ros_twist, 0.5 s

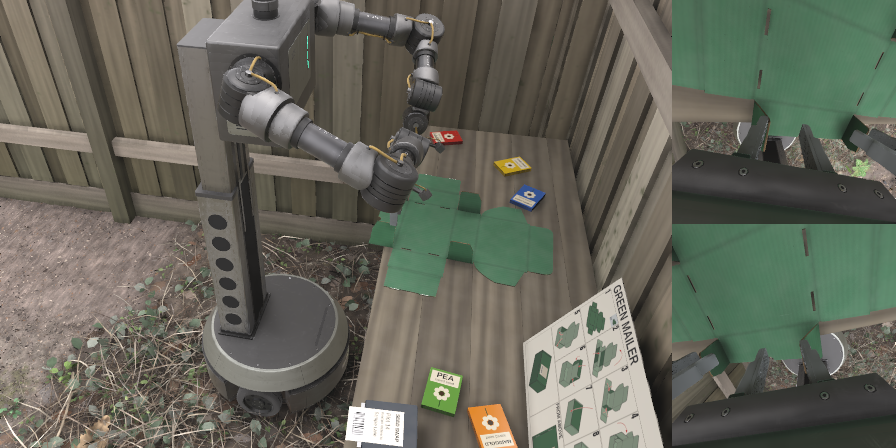R 421 -67 888, 2 22 -98, -8 -97 -22, 44. L 434 78 888, -2 -22 -98, -9 -97 22, 44. Base. Camera 503 -1369 1948, -15 75 -65, 98 20 1

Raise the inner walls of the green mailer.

right_twist: {linear: {x: 0.092, y: -0.239, z: -0.011}, angular: {x: -0.21, y: 0.02, z: 0.00}}
right_gripper: {position: 0.070}
left_twist: {linear: {x: 0.134, y: 0.218, z: -0.013}, angular: {x: 0.22, y: -0.02, z: 0.01}}
left_gripper: {position: 0.069}
cmd_vel: {linear: {x: 0.000, y: 0.000}, angular: {z: 0.000}}
